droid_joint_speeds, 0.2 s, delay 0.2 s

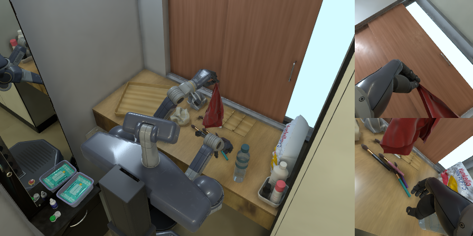R joints -66 41 54 101 -38 -85 0, 504 -42 899, 0 0 -100, 100 -4 0, 39, tips 14 20 125, 21 74 126, 4 74 125, -12 75 121, -28 76 109. L joints 16 58 -27 102 16 -58 16, 637 95 1238, 80 -23 -55, -53 15 -84, 0, tips 14 -41 125, 25 -48 125, 4 -48 125, -12 -47 121, -28 -49 110. Torso joints 550. Base. Camera -453 -498 2235, 55 43 -72, 60 -80 -1

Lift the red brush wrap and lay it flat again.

[0.00, 0.00, 0.00, 0.00, 0.00, 0.00, 0.00, 0.59, 0.000, 0.000, 0.000, 0.000, 0.000, 0.000, 0.000, 0.000, 0.000, 0.000, 0.000, 0.000, 0.000, 0.000, 0.000, 0.00, 0.00, 0.00, 0.00, 0.00, 0.00, 0.00, 1.00, 0.000, 0.000, 0.000, 0.000, 0.000, 0.000, 0.000, 0.000, 0.000, 0.000, 0.000, 0.000, 0.000, 0.000, 0.000, 0.000, 0.000, 0.000, 0.00]
